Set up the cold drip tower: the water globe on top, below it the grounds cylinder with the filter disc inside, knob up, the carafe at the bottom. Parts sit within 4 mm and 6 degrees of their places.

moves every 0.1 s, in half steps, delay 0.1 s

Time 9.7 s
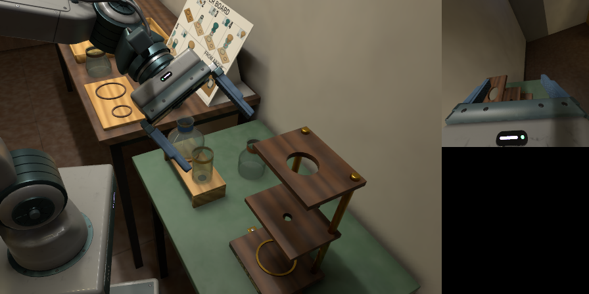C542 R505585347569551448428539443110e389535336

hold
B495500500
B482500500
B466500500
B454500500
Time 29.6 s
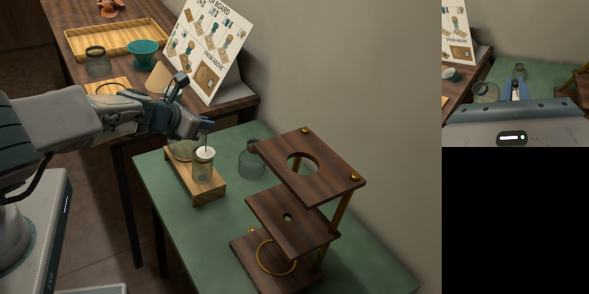C542 R499632420560554558570500428012e447556311

R493520517
R497524506
R500522500
R498520500
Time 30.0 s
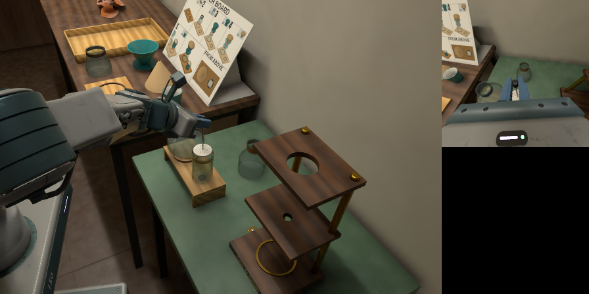C542 R498636424560554559570500428012e453560314

hold
hold
hold
R502516500
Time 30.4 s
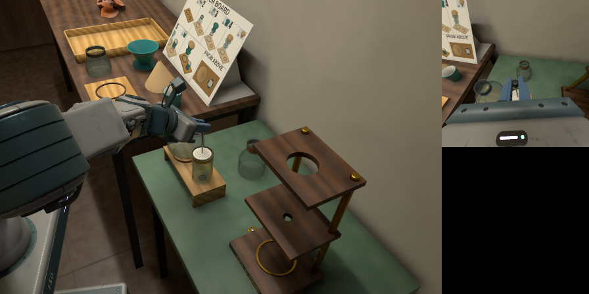C542 R497638424560554559570500428012e456562314

R502534500
R500552500
R498562498
R500566500
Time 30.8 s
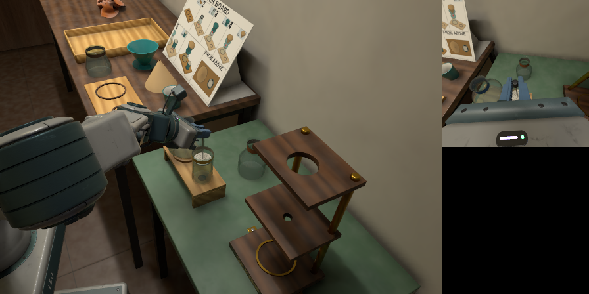C542 R498645424560554559570500428012e461568314

R500560500
R500544500
R498528498
R498514500
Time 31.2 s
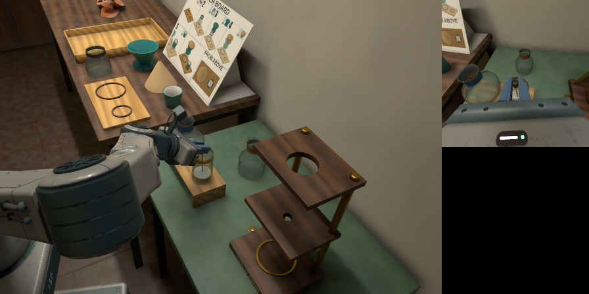C542 R498657424560554559570500428012e469580314

R500506500500500500510
R500500500
hold
hold
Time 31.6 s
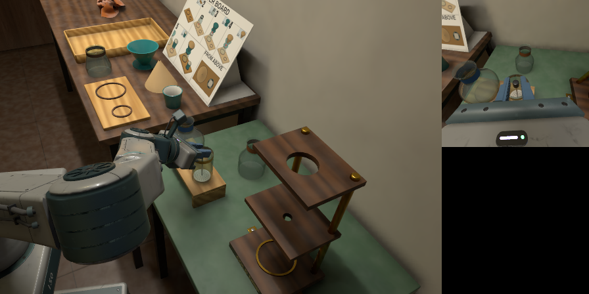C542 R497659424560554559570500428022e471582314

hold
hold
R496484497
R493470493
R491464490
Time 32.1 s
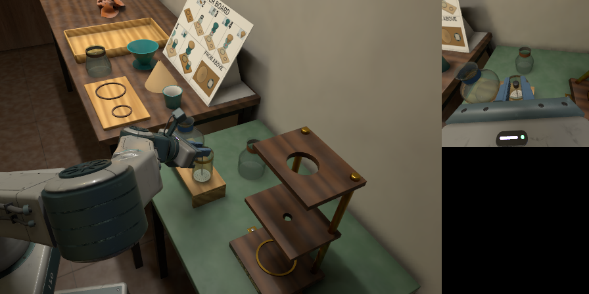C542 R497656424560554559570500428022e470581314

R492468489500496500500
R491482482500488498500
R488494476502480498506
R488504472502474498500
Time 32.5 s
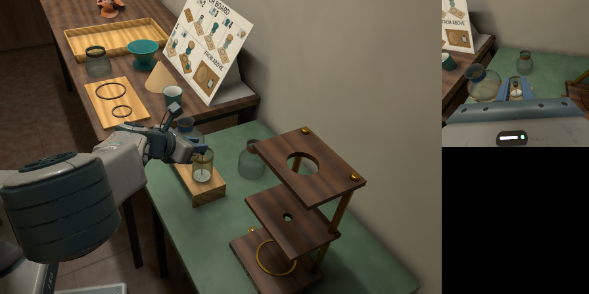C542 R495651421557554562574500432022e464575310

R489510470502470498521
R489522466502470498500
R490536460502470498537
R489548458502470498500
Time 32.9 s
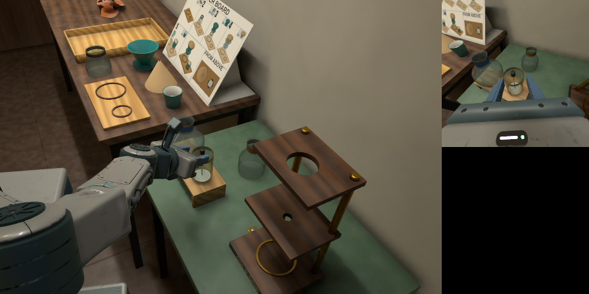C542 R493654414544552574586500449062e457579296

R489552458502470500510
R493546466502474500500
R495536479500480500500
R500524498
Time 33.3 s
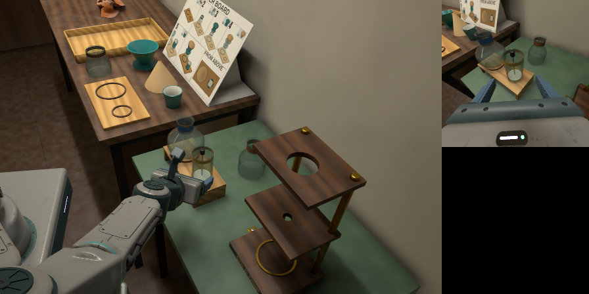C542 R491664406529550582594500467087e453591285

R504514511
R504508511500500502500
R501502504
hold
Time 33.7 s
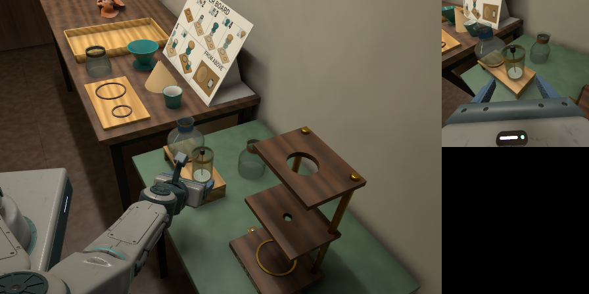C542 R491667407526550583595500470087e455594285

hold
hold
R504506513
R510512528
R517520547
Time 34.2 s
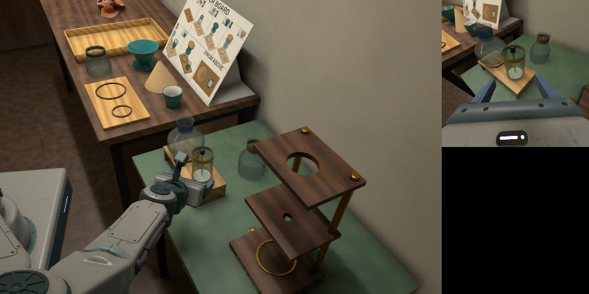C542 R491667408526550582595500470087e456594286

R519524558
R519528560
R518526554
R514520541500500498500
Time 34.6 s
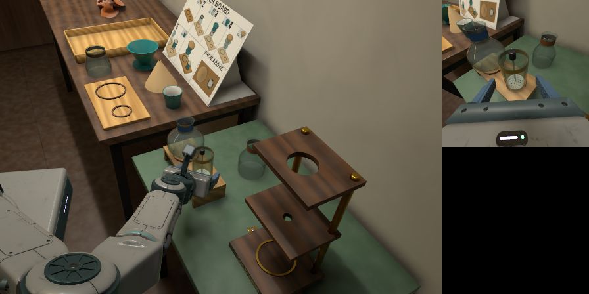C542 R495672419526550583595501470087e466600295

R508512528
R504506513
hold
hold
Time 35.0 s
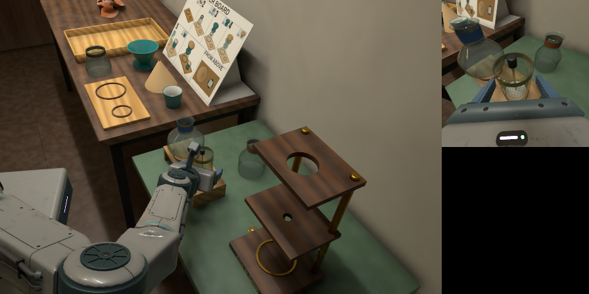C542 R497675426526550583595500470087e471604300

R500498500500500500460
R500500500500500500460
R500500500500500500460
R500500498500500500460
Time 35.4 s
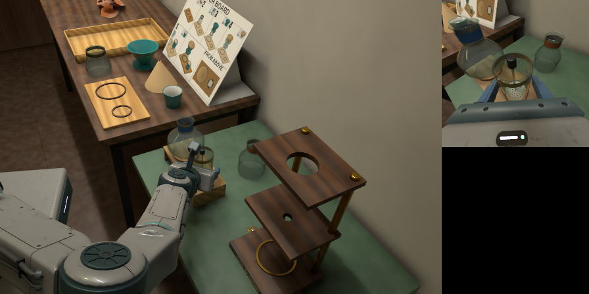C542 R497675426526550583595500470057e471604301

R500500500500500500490
R500500500500500500490
R500500500500500500490
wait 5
R500486500
R500472500
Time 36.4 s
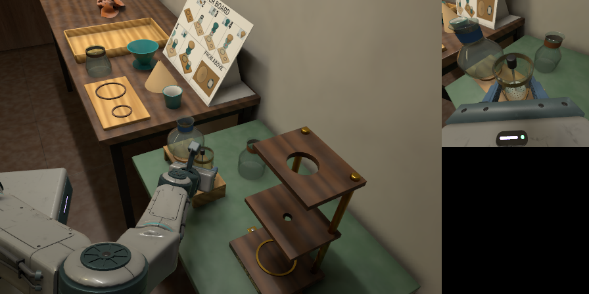C542 R497675426526550583595500470057e471604300

R498450500
R498438500
R500436500
R500444502
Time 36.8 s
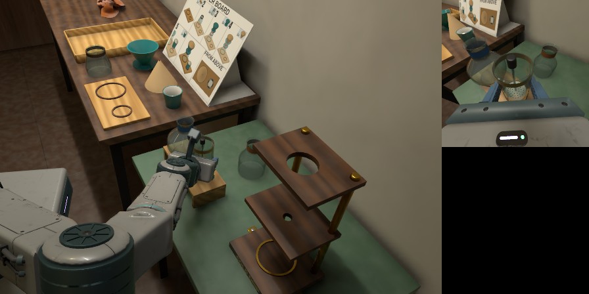C542 R497665426526550582595500470057e469594301

R500458500
R500472500
R500484500
hold
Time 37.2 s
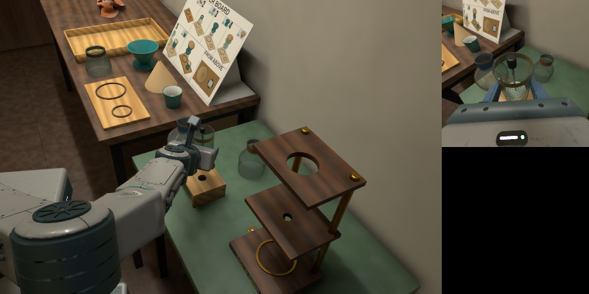C542 R497657426526550583595500470057e465585302

hold
hold
R503496484500504500500
R504490466500510500500
R506482442500518500500
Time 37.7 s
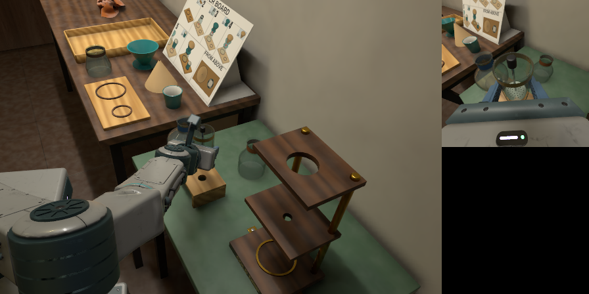C542 R497656425527550582595500469057e464584301

R511476423500522500500
R518470406500528500500
R523466398502532500500
R531464396500534500500e416462456
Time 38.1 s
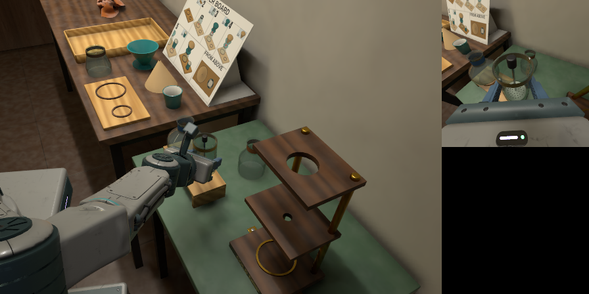C542 R500652409539550577589500454057e452580291

R537464397500536500500e418458468
R539464399500536500500e423460477
R539466397500538500500e426464482
R541466397500538498500e433464491
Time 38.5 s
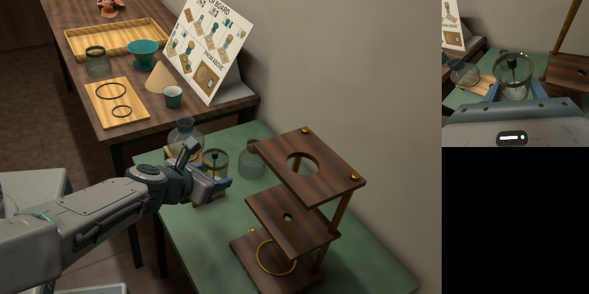C542 R507644387558550564574500433057e435572283

R543468402500538498500e441466498
R543468410500536500500e454468507
R543472422500532500500e470472511
R544478444500524500500e489478514
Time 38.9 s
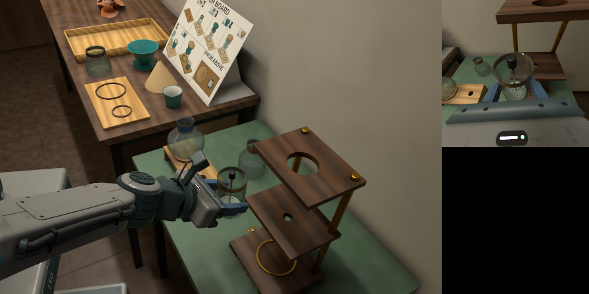C542 R516637366573550546553500415057e422564282

R540486466500516500500e505484517
R532492489
R524496502
R513498504500502498500
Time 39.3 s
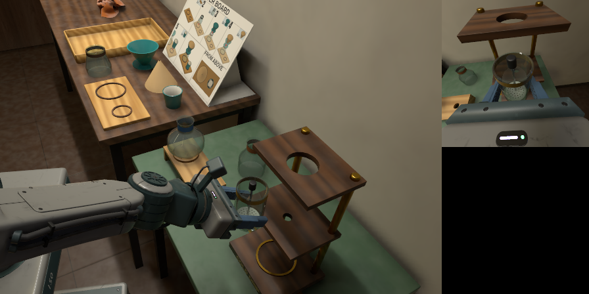C542 R524634358578550537542501409057e422561285

hold
hold
hold
hold
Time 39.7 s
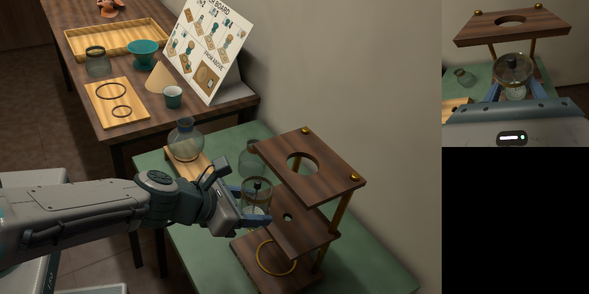C542 R526634359579550536541500409057e424561285

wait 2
R513500506
R528500513
R541502519
R547500522
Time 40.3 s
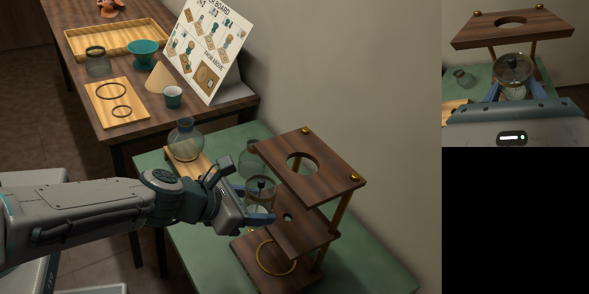C542 R529634360579550536541500409057e426562286

R553500523
R553498525
R547498522
R539500519
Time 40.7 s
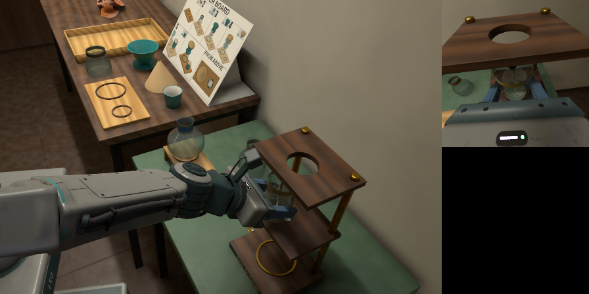C542 R540635365579550536542500409057e436563292

R526508512
R515520507
R506528501
R500534500
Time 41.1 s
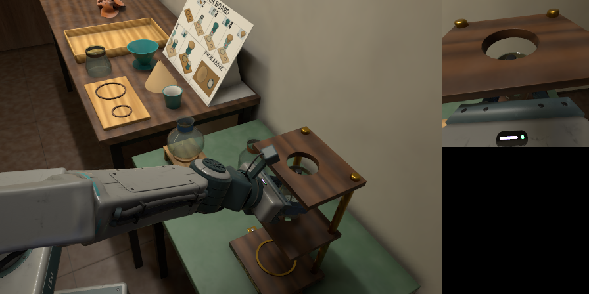C542 R546637368579550536542500409057e443565294

R498530502
R498522500
R500510500
hold
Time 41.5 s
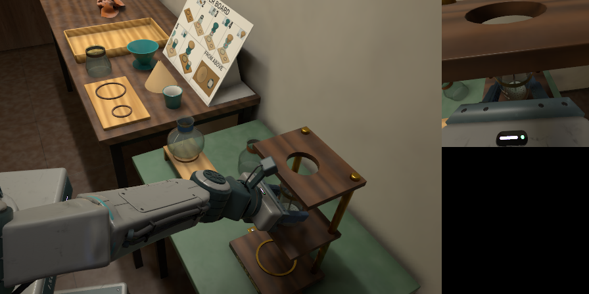C542 R546643368579550536541500409057e446571291

hold
hold
R500500500500500500523
hold
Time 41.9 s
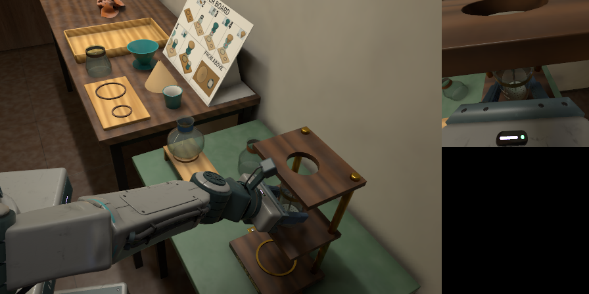C542 R546644368579550536542500409059e446571291

hold
hold
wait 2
R485498491
R468496485
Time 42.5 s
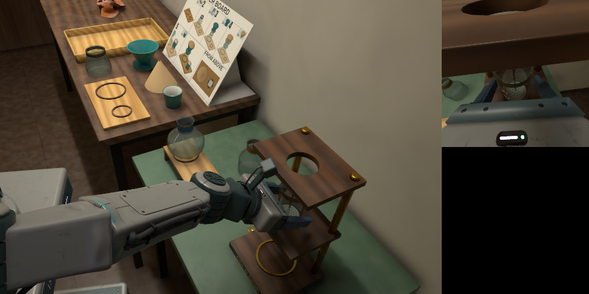C542 R546644368579550536542500409080e446571291

R453494478
R447496477
R442494484
R439494498500498498500
